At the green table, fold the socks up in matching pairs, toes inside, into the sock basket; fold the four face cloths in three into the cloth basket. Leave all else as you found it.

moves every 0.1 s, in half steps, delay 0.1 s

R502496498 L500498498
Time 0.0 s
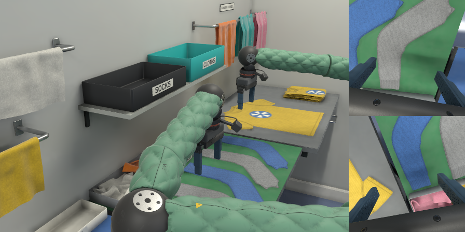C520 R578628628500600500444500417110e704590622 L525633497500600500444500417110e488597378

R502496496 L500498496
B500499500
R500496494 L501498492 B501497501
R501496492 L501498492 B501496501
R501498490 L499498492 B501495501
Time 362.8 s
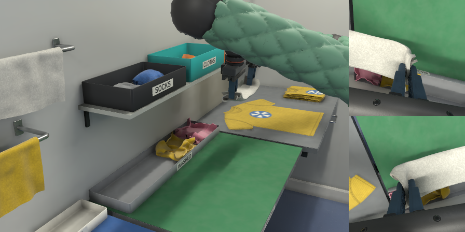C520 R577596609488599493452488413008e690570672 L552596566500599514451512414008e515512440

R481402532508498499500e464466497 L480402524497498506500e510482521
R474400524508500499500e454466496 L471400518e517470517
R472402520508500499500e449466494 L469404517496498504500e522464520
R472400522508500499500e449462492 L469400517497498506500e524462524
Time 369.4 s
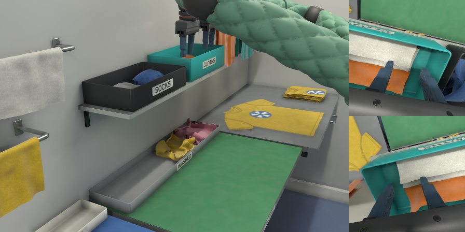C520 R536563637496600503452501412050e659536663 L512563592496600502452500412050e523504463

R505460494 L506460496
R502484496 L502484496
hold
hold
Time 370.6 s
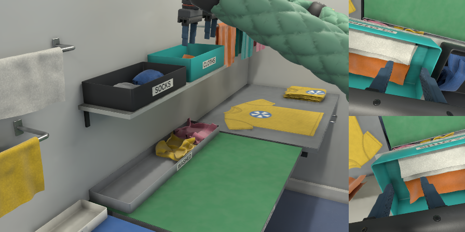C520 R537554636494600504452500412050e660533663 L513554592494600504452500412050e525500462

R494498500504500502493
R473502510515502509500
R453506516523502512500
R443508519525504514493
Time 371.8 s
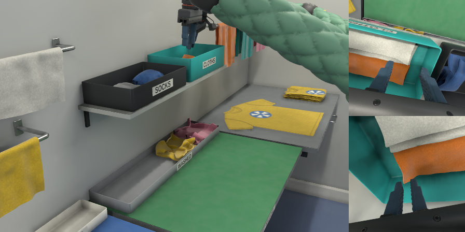C520 R516567646478591535446519418015e649534660 L513554592494600504452500412050e525500462

R498532506
R502528506
R502524506e490514499
R505516508
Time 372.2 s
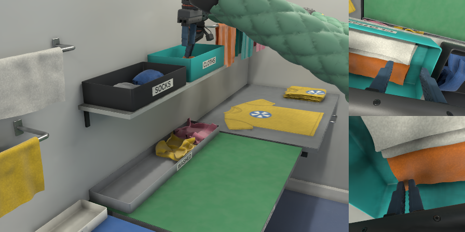C520 R514576648478591536446519418008e649539661 L513554592494600504452500412050e525500462

R507508509
R509504509
R508502505
R510498501
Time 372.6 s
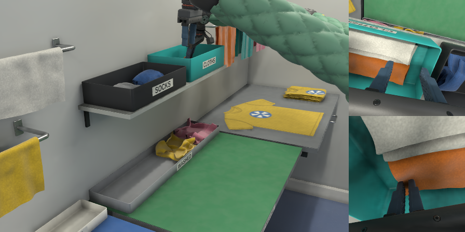C520 R515580651478591536446519418008e651540661 L513554592494600504452500412050e525500462

R512486495
R511464491
R509444487
R509434485
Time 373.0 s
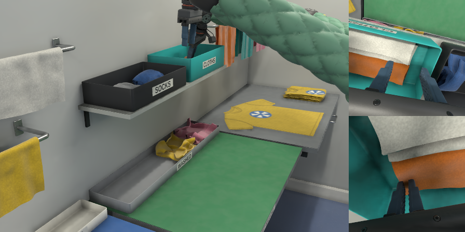C520 R517577651477591536446519418008e652539662 L513554592494600504452500412050e525500462

R516434481498500498500e489478491
R534436469487498493500e498480494
R551432460477496490500e508484499
R559434457473494488500e508492501
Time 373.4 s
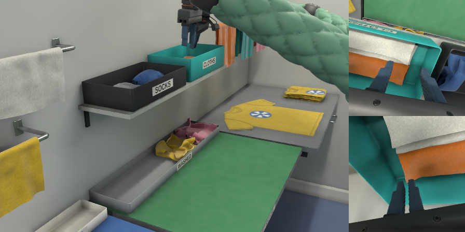C520 R521564647479592533447517417008e654534661 L513554592494600504452500412050e525500462

R551442462475496488500e504494500
R528466476485498493500
hold
hold
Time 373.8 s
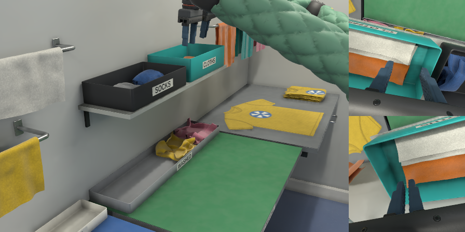C520 R530554640484597517450507414008e658531662 L513554592494600504452500412050e525500462

hold
hold
hold
R502496498
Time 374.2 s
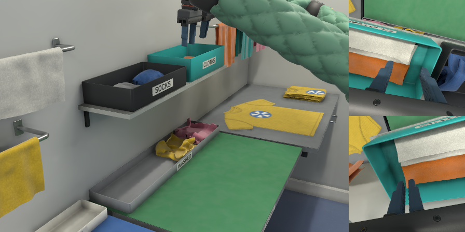C520 R530554640485597517450507414008e658531662 L513554592494600504452500412050e525500462

hold
hold
R532498475498498500516 L524498476502500502493
R565498457496498502500 L549498456506500503500
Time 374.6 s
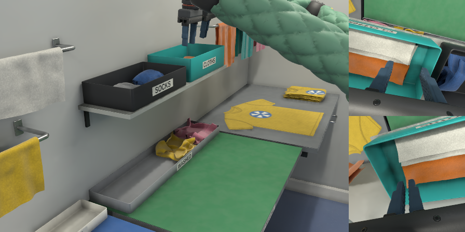C520 R530554641485597517450507414008e658531662 L513554592494600504452500413050e525500462

R584496445496500502500e550512518 L564494445508500505500e494494452
R584494443496500502500e547508514 L564494445508500503493e496494456
R582496445496498502500e543512513 L560496447508500503500e497496458
R576500450496498500500e543516513 L556502449508502503494e495500460
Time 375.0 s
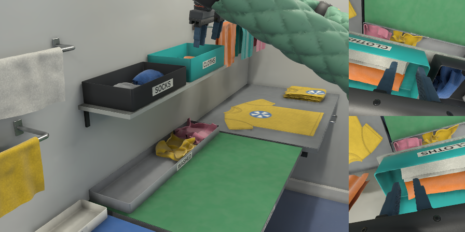C520 R545554631483597514451504413024e669532665 L524554582490599509452503413036e524497450

R572506450494500500500e541514511 L552506452506502502500e493502460
R564510453494500502500 L544516454508500501500e491508463
R551528460496498502500 L530542455510500501500e483524461
R533546467496498502500 L517566459512502499500e475542462
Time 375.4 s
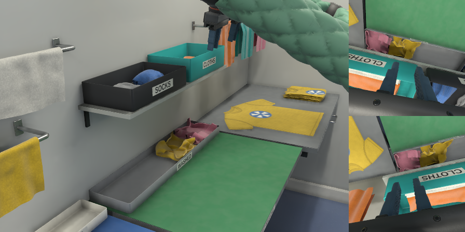C520 R560556621481598511451501413024e680535668 L535556573488598515451507413030e524495438

R520560472496498502500 L507586459512504497500e469556462
R512564477496500502500 L501592462512504497500e467560463
R510566477496500504500 L499594464514502497500e469562464
R514566479496498504500 L499596466514502497500e469568462
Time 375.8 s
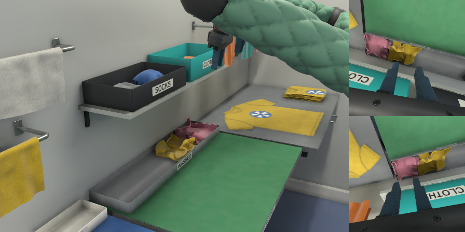C520 R565568616479597509452498412024e685540669 L537573565489597523449515415030e519504428

R516566479496496504500 L499594466514504499500e473568464
R512562479498496504500 L496592470514504499500e473570466
R506558479498494504500 L486590477516504497500e475572468
R501554482498490502500 L479590486518504495500e476578472
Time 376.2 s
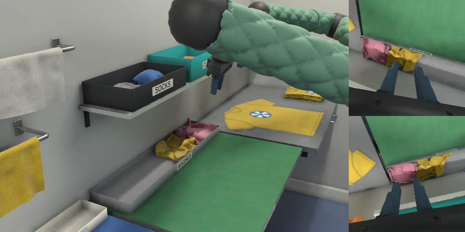C520 R567582612476597506454494411024e689547671 L536593558491594533448524418030e514516419

R499552484498486502500 L471586490518504497500e478580474
R499550486500486502500 L469586494518504497500e480578480
R501552486500486502500 L469586494518506497500
R499548486500484502500 L469584494518506497500
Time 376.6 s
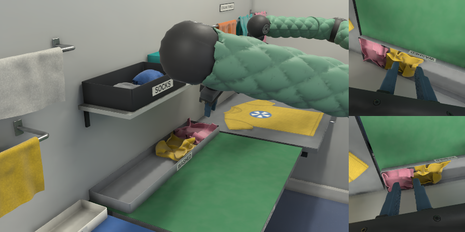C520 R567594609474596503462493408024e690552671 L530613557495589545446536424030e510531412

R501550484500484502500 L467586495518504497500
R499550484500484502500 L464586499516502497500e489574491
R499548484500484500500 L458580507510502497500e491558511
R501546486498482500500e488520501 L451580514506502500500e490554525
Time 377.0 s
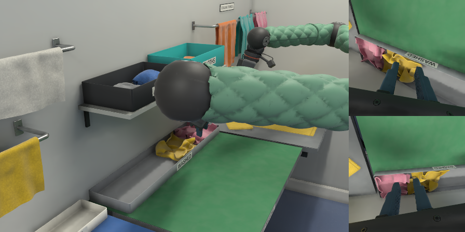C520 R567605606472596500473493404024e690557672 L523631557499583555445546430030e507547407

R501544486498482498500 L447578520
R501538486498482500500 L449570520
R501526490500488500500 L469544511
R502506494 L488514501
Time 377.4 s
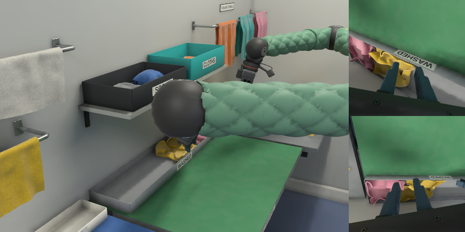C520 R567615604473596496485491401024e689560672 L512648561501582557445548432030e505557411

hold
hold
hold
hold
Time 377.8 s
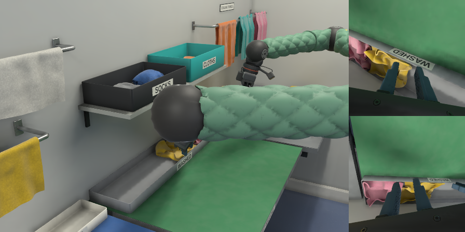C520 R567616603473596495488492401024e689561672 L511650561500582557444548432030e505558412

R498498498 L500500500
R498500498 L498500502
R498498498
hold
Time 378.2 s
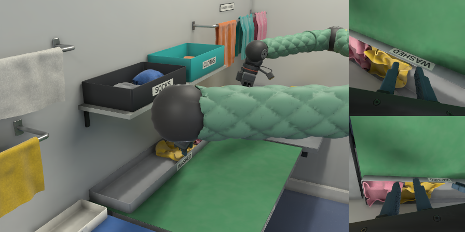C520 R566617604473596495488492401024e689561672 L510650562500582557445548432030e505558412

hold
L500500500500500500505
L485512513498500496500
L470526527495500492500e494522549
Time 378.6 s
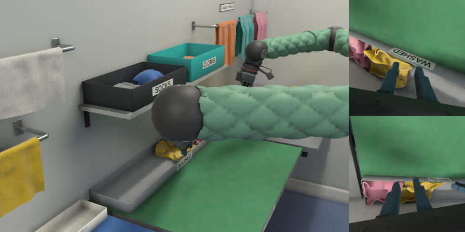C520 R566616604473596495488492401024e689561672 L510651562500582557445548432035e505558413

Re490502499 L465534535495500490500e492526555
L469532533495500490500e494534555
L482524524498500494500e495532541
L493524515e497530534
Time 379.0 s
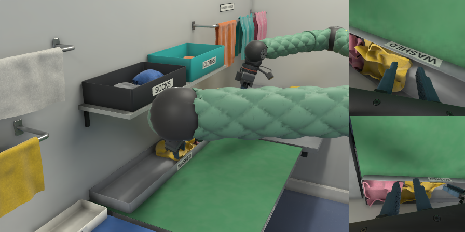C520 R566617604473596495488492401024e689561672 L503658570506584554448549430035e504562421

L499518510
L503516508500500500500
L502508506
hold
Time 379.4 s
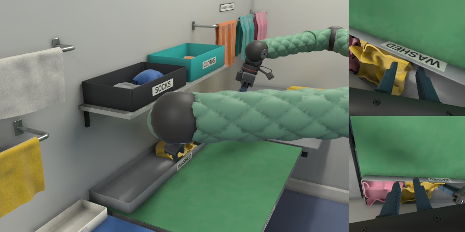C520 R566616604473596495488492401024e689561672 L503662572507584554448549430035e504565425

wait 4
L502496496
hold
hold
hold
L504506502
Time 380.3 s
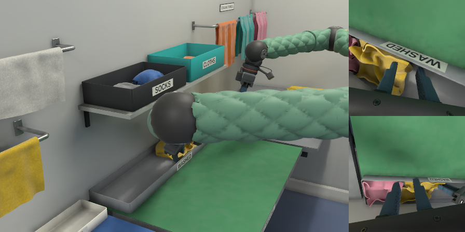C520 R566617604473596495488492401024e689561672 L503662572507584554448549430035e504566426

L507514507
L509520509
L507516507
L506510503
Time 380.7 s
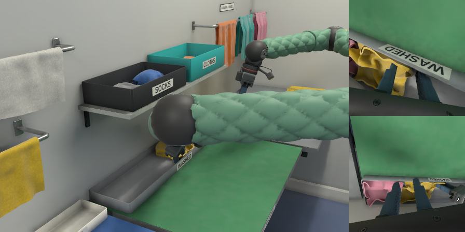C520 R566617604473596495488492401024e689561672 L504666574507584554448549430035e504568428

hold
hold
hold
L504500498500500500494
hold
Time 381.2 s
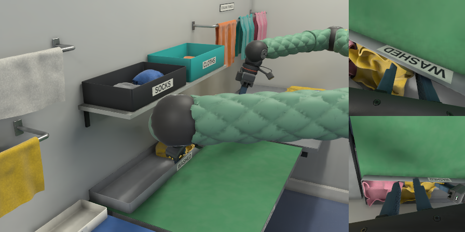C520 R566617604473596495488492401024e689561672 L504666574506584554448549430035e504568429

hold
L502498498500500498494
hold
L502496498500500500494
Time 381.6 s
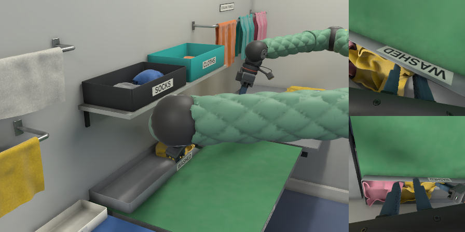C520 R566617604473596495487492401024e689561672 L504667575507584553448549430023e504568429

hold
L502498498502500500494
hold
L502498496500500500496
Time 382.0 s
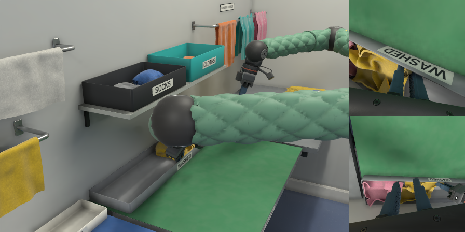C520 R566617604473596495488492401024e689561672 L504667575507584554448549430011e504569429

hold
L502496498500500500497
hold
hold
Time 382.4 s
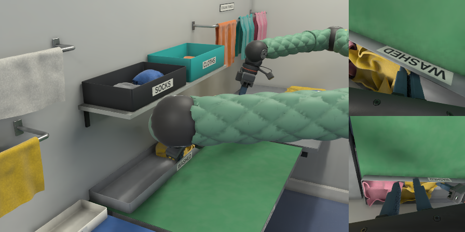C520 R566617604473596495488492401024e689561672 L504667575507584554448549430003e504569429

hold
hold
L502498498500500502504
hold
L502496498500500500500
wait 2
